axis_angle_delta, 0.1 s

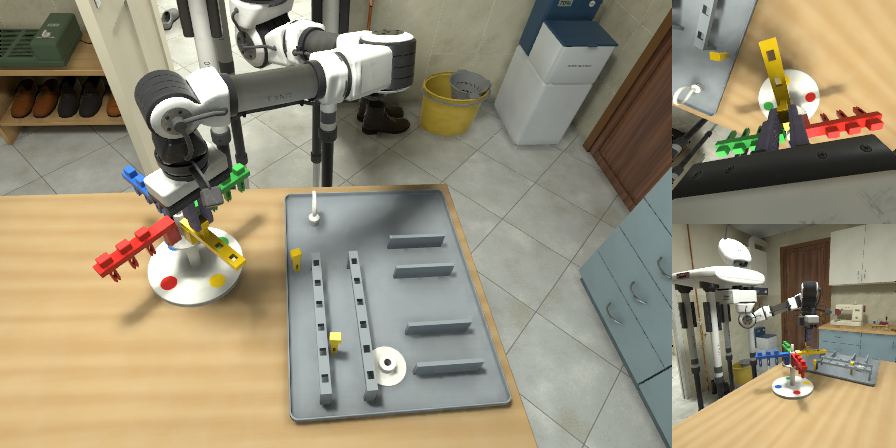R 694 -109 209, -2 -2 -100, 70 -72 0, 14. Base. Camera 1158 36 761, -62 11 -78, 10 99 5

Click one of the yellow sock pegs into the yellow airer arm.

position: 0.0 0.0 -2.6; rotation: 0.97 -0.16 -0.16 0.1; gripper: 0.0
base: 0.0 0.0 0.0
